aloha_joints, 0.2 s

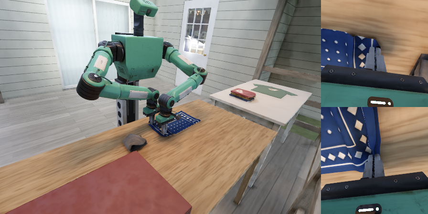R joints 75 37 -111 125 -118 70 -83, 385 -109 828, 0 6 -100, -4 -100 -6, 2. L joints 73 0 -99 80 -105 80 81, 518 -120 834, -1 3 -100, -3 -100 -3, 2. Torso joints 682. Base. Camera 1084 -690 1391, -66 61 -44, 65 75 7
[1.282, 0.005, -1.736, 1.404, -1.835, 1.393, 1.418, 0.02, 1.315, 0.638, -1.931, 2.176, -2.056, 1.225, -1.457, 0.02, 0.682, 0.000, 0.000, 0.000]

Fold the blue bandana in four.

[1.305, 0.019, -1.713, 1.438, -1.821, 1.404, 1.428, 0.00, 1.369, 0.598, -1.908, 2.195, -1.980, 1.320, -1.426, 0.05, 0.682, 0.000, 0.000, 0.000]
